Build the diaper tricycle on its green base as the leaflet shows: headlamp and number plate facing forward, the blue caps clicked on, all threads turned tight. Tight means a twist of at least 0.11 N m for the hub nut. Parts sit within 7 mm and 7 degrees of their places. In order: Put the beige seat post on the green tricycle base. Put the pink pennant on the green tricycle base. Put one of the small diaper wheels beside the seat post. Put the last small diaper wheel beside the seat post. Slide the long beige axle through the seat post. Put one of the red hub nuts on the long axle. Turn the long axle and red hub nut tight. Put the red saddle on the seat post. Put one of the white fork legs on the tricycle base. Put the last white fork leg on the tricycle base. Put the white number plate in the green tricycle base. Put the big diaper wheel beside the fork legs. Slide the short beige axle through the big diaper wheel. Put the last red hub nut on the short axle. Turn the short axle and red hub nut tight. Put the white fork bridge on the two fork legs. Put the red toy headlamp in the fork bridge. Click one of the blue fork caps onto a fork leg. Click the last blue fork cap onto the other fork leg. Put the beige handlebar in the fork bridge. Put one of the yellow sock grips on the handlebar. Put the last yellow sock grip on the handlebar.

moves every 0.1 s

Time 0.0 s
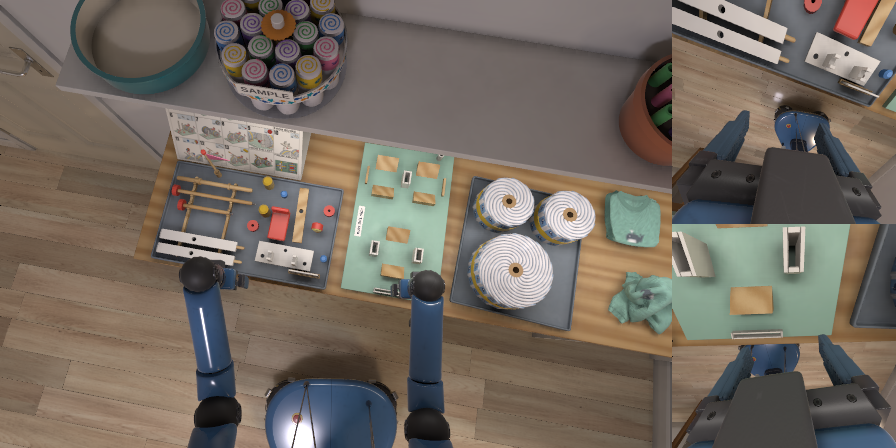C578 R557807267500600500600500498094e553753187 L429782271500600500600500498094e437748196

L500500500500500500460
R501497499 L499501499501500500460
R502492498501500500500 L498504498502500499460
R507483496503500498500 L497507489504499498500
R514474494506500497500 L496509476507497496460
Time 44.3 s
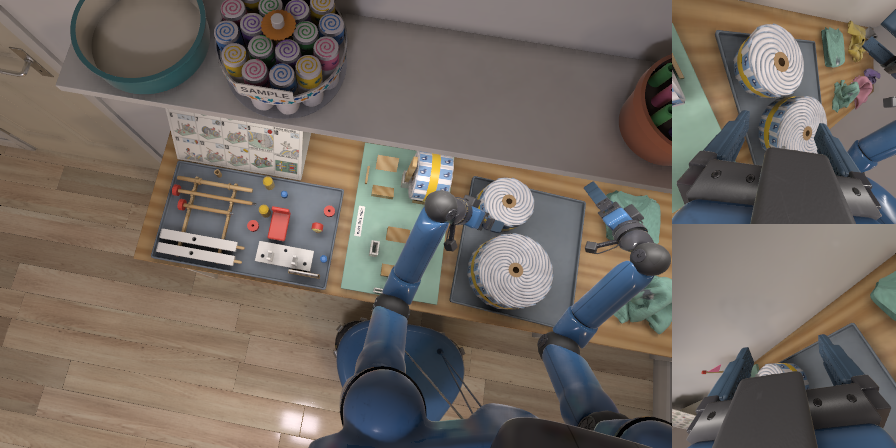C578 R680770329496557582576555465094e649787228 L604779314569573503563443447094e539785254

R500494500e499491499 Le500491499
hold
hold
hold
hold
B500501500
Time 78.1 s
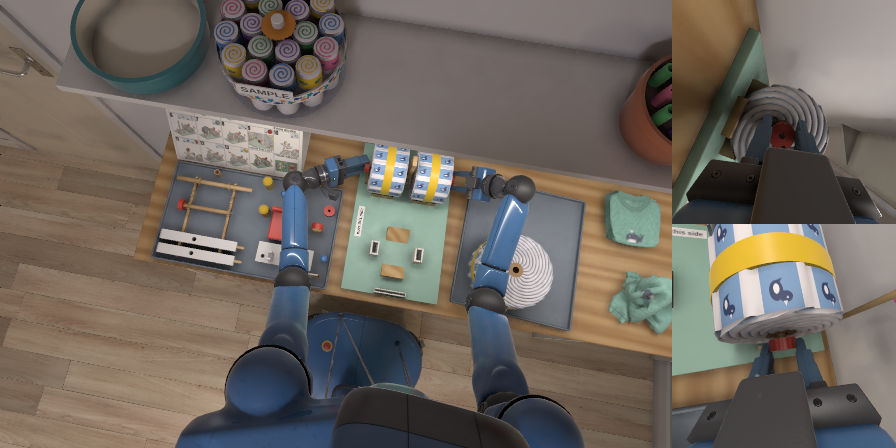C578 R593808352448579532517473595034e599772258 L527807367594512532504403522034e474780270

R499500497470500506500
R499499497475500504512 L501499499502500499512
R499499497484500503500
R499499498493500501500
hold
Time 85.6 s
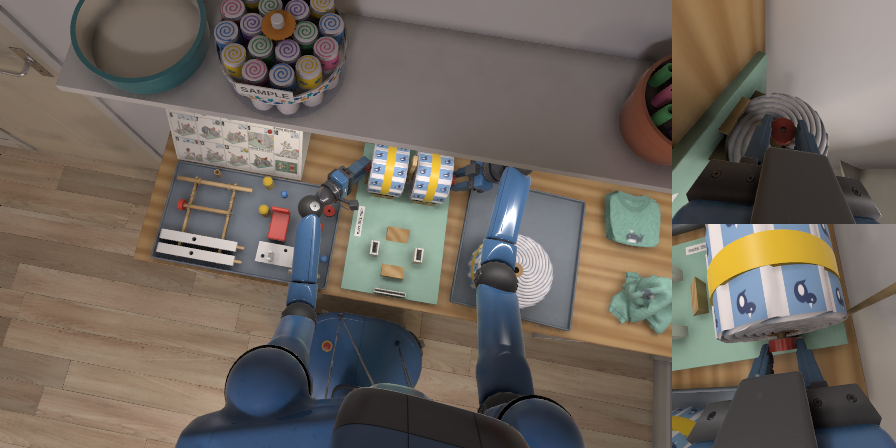C578 R593808351449586503517506598035e601757272 L526806366572518567504402522035e477791247

R500500500491500501500 L499499501514500498500
R500500500
hold
R500499500500500500500
hold
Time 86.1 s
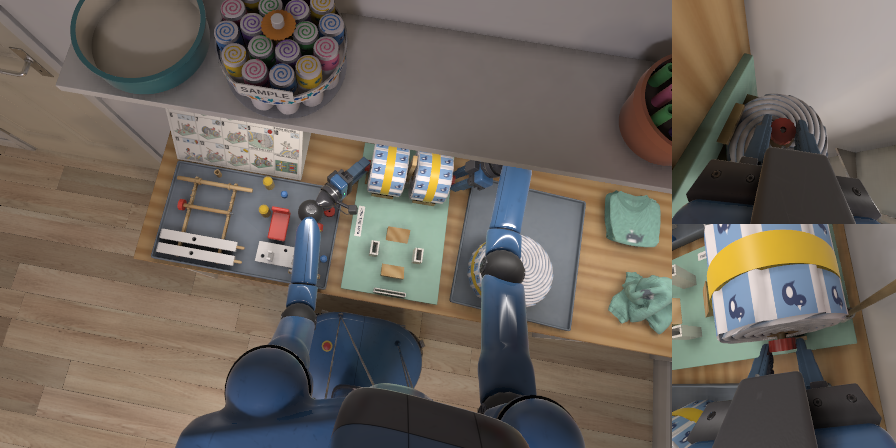C578 R593808351448585496517515597035e602751276 L526806366572508569501401510035e477791246

hold
R500500501500500500511 L500499500501500500511
hold
L500500501
hold
L500500500
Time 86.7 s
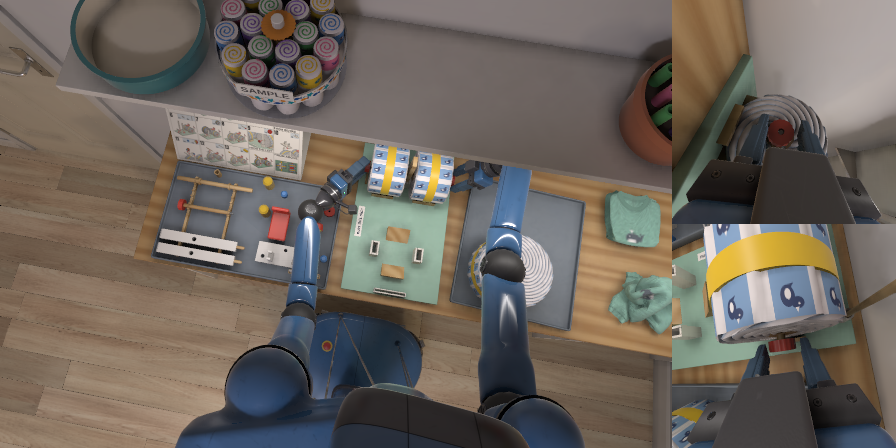C578 R593808351448585496517515598046e602750277 L526806366572507569502400509046e477791247

hold
R501500499503500500500 L500500499496500501500
R501500500508500499500 L500500499489500502500
R500500501513500498500 L501501499482500503500
R499500501517500497500 L501502499475500505500
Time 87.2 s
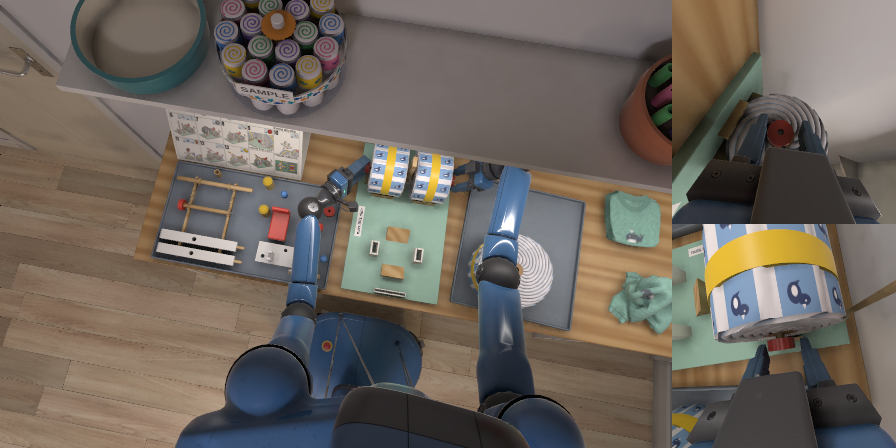C578 R593808351450586506517504598046e601758271 L526806366572520566504403524046e477791247

R500500501522501496500 L500503499469500506500
R500500502526500496500 L499503499463500507500
R500499502529500495500 L498503498459499508500
R500498502530500495500 L498503498458499508500
R500499502530500495500 L499503497458500508500
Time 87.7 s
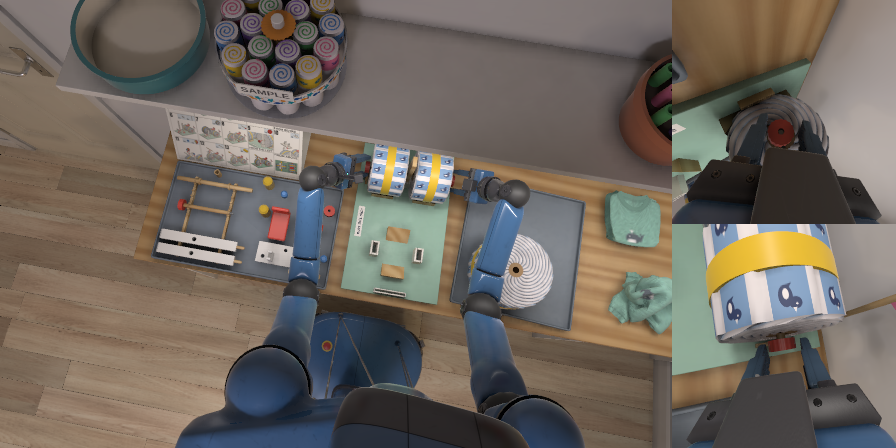C578 R593808352457577547515455588046e596779250 L526808365566566536514442580046e479783265

R501499503529501495500 L500502496458500508500
R501498502527501496500 L499500496461500508500
R500498501523500496500 L499499496467501506500
R500499501516500497483 L500499497477501504483
R500500500508500499500 L500499498490500502500
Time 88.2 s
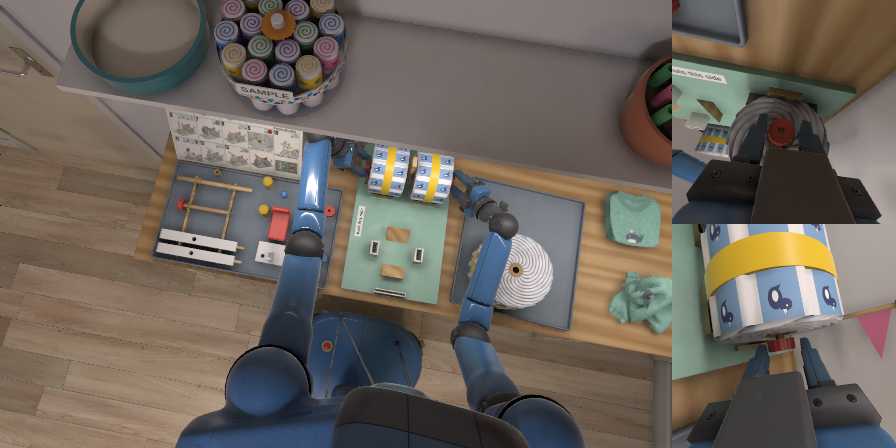C578 R594807353462552577511420560046e591788233 L526808363558581487518504598046e483760292

hold
hold
L500500499500500500500
hold
hold
L500500500500500500493
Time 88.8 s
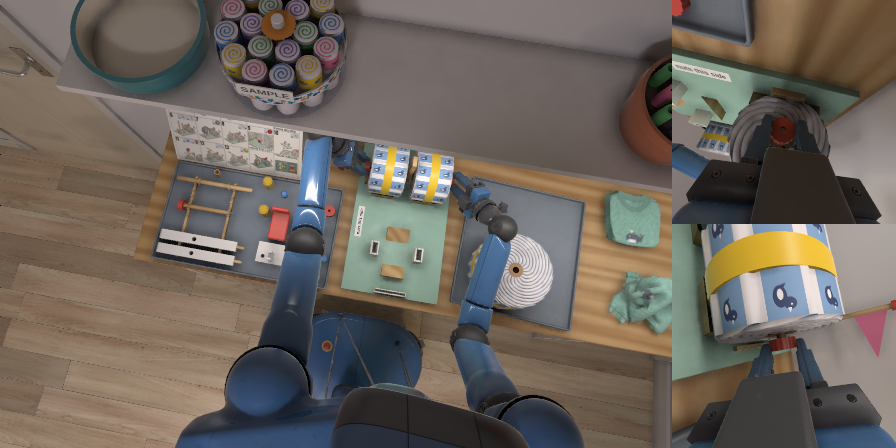C578 R594807353462551578511419558035e591789232 L526808363557581485517506598035e483759292

R500500500495500501500 L500500501506500499504
R500500500488500502500 L501500502518500497500
R499501499480500503500 L501501503529500494500
R499501498474500505500 L501500503536500493500
R499502498471500506500 L501499503540500493500
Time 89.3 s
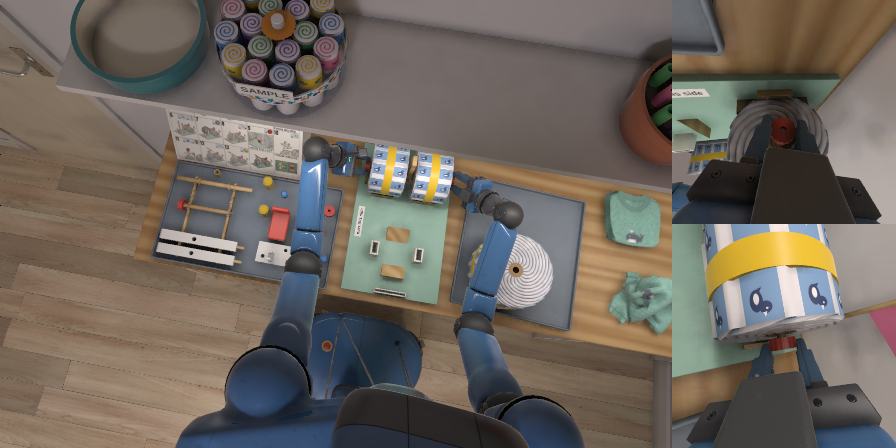C578 R594808353460568561513439578035e594784242 L526808364563576516517467593035e481775276

R499502498470500506500 L501498503542500492500
R499501498470501506500 L501497503542500492500
R499501499471501505500 L502497503542500492500
R499500499473500505500 L501496502540500493500
R499500499476500505500 L501496502535500493500
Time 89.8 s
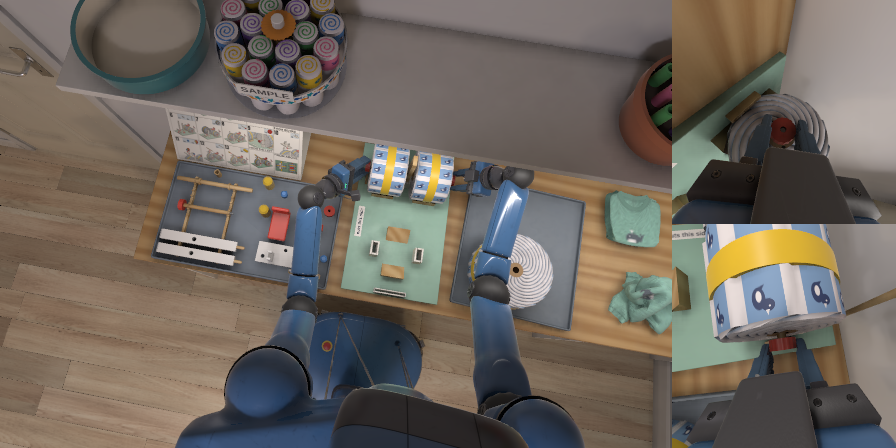C578 R593808351452586517516490598035e599766265 L526807365571535561508410543035e478790250

R499500500480501504500 L500498502528500495500
R499500500485501503500 L500499501522500496500
R499500500491501501511 L500499501514500497511
R499500501496500500500 L500500501506500499500
L500499501
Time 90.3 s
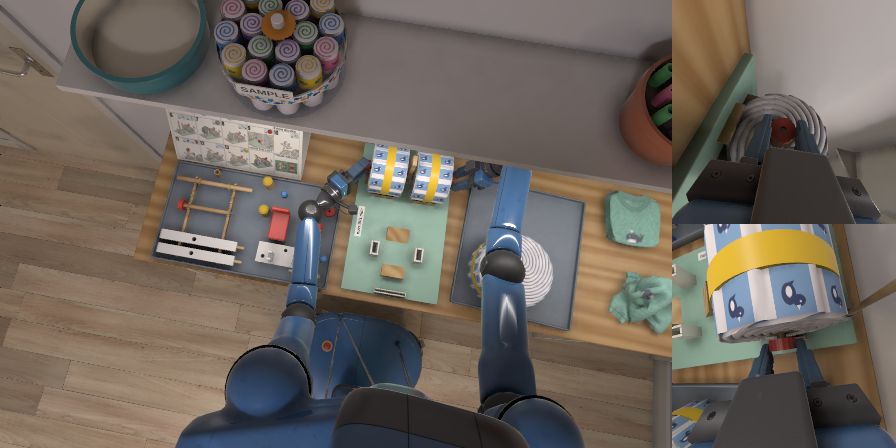C578 R593808351448585496517515597035e602750277 L526806366572508569501400510035e477791246

hold
hold
hold
R501500500503501500500 L500500499496500501500
R501500500508501499500 L500501499490500502500
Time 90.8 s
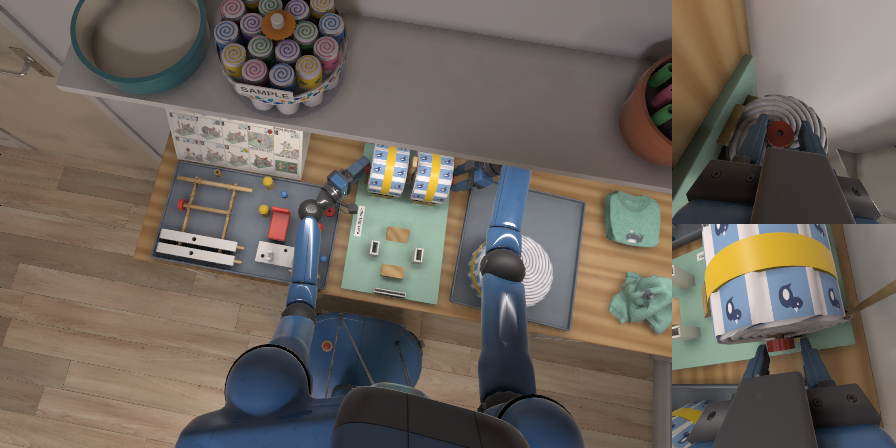C578 R593808351448586497517513598046e602751276 L526806366572510568502401512046e477791246

R500500500513500498500 L501501499483500503500
R500500501518500497500 L501501499475500505500
R500500502522500496500 L500502499468500506500
R500500502526500496500 L499503499463500507500
R500499502529500495500 L498504498459499508500
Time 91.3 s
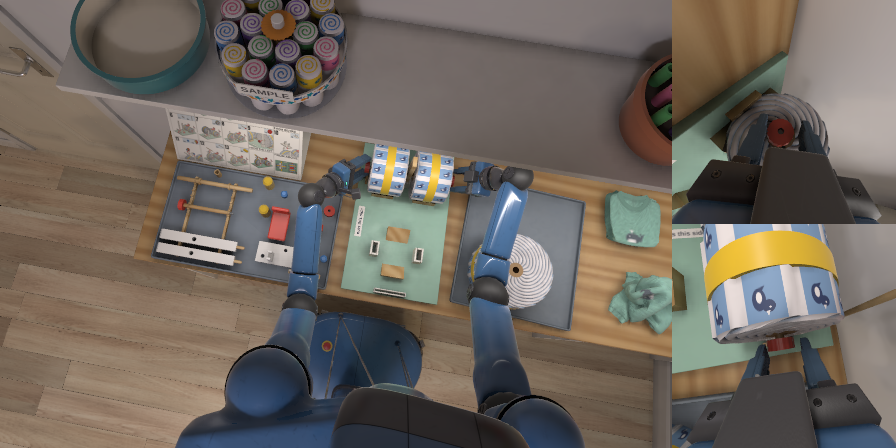C578 R593808352453585524517482597046e598771259 L527807365571542557509415552046e478788255

R500499502529500495500 L498503497458499508500
R500498502529500495500 L499503497458500508500
R501498502530501495500 L500502496458500508500
R501498502528501495500 L500500496461500507500
R500499501523500496500 L499499496467501506500
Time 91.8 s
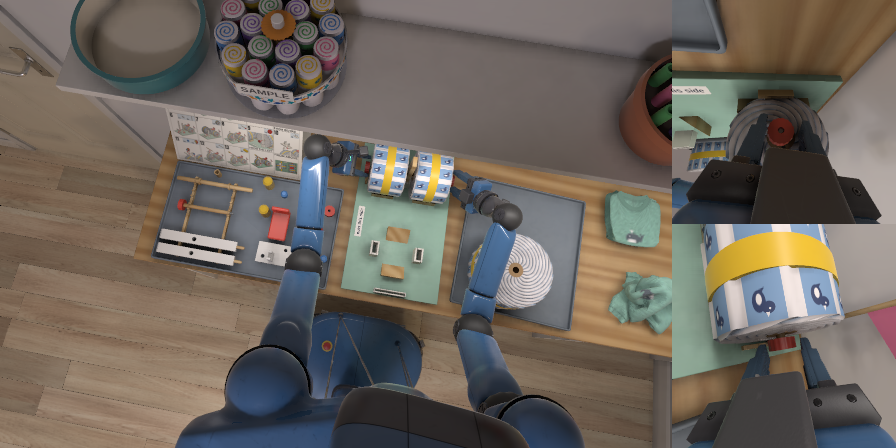C578 R593808353461561569512429569046e592786237 L526809364560580502517485597046e482769283

R500499501516500498483 L499499497477501505483
R500500500508500499500
L500500498
L500500498500500500500
hold
